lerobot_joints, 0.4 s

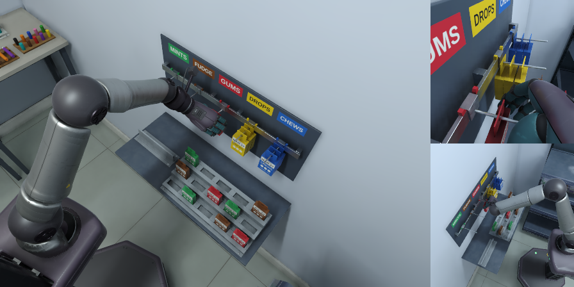R joints 26 37 20 95 101 -51 -20, 618 -230 319, 54 -14 -83, -26 -97 -1, 53, tips 15 12 125, 21 80 125, 4 80 125, -13 74 122, -28 77 109. Torso joints 792. Base. Camera 6 -471 1144, 52 20 -83, 42 -91 4
{"j1.pos": 25.7, "j2.pos": 37.2, "j3.pos": 20.2, "j4.pos": 94.7, "j5.pos": 101.4, "j6.pos": -51.0, "j7.pos": -20.4, "grip.pos": 55, "thumb_x.pos": 15.1, "thumb_y.pos": 11.9, "thumb_z.pos": 124.8, "index_x.pos": 21.3, "index_y.pos": 80.0, "index_z.pos": 125.3, "middle_x.pos": 4.1, "middle_y.pos": 80.4, "middle_z.pos": 125.1, "ring_x.pos": -12.8, "ring_y.pos": 74.0, "ring_z.pos": 121.8, "little_x.pos": -28.0, "little_y.pos": 76.7, "little_z.pos": 109.2, "t1.pos": 792.3, "forward.pos": 0.0, "left.pos": 0.0, "turn_left.pos": 0.0}

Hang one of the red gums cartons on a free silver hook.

{"j1.pos": 25.0, "j2.pos": 41.6, "j3.pos": 20.0, "j4.pos": 88.0, "j5.pos": 101.7, "j6.pos": -51.8, "j7.pos": -22.9, "grip.pos": 40, "thumb_x.pos": 15.8, "thumb_y.pos": 22.8, "thumb_z.pos": 124.2, "index_x.pos": 21.2, "index_y.pos": 74.2, "index_z.pos": 124.7, "middle_x.pos": 4.1, "middle_y.pos": 77.4, "middle_z.pos": 124.7, "ring_x.pos": -13.0, "ring_y.pos": 74.3, "ring_z.pos": 121.8, "little_x.pos": -27.9, "little_y.pos": 76.5, "little_z.pos": 109.2, "t1.pos": 792.3, "forward.pos": 0.0, "left.pos": 0.0, "turn_left.pos": 0.0}
